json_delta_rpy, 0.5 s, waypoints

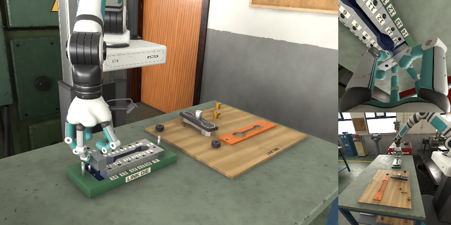R 548 -366 80, 0 1 -100, 0 -100 -1, 21, tips 0 -21 146, 26 -8 108, 11 14 146, -10 14 146, -25 -9 108. Base. Camera 1150 -684 457, -68 64 -36, 67 74 6

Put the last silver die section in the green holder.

{"arm": {"position": {"x": 0.4, "y": 0.2, "z": -2.6}, "rotation": {"roll": -0.6, "pitch": -0.3, "yaw": -0.1}, "grip": 0.04, "thumb": {"thumb_x": 0.0, "thumb_y": 10.6, "thumb_z": -5.7}, "index": {"index_x": 0.0, "index_y": 0.1, "index_z": 0.4}, "middle": {"middle_x": -3.9, "middle_y": -8.1, "middle_z": -4.6}, "ring": {"ring_x": 4.1, "ring_y": -8.1, "ring_z": -4.7}, "little": {"little_x": 0.0, "little_y": 0.0, "little_z": 0.4}}, "base": {"forward": -0.2, "left": 0.1, "turn_left": 0.0}}
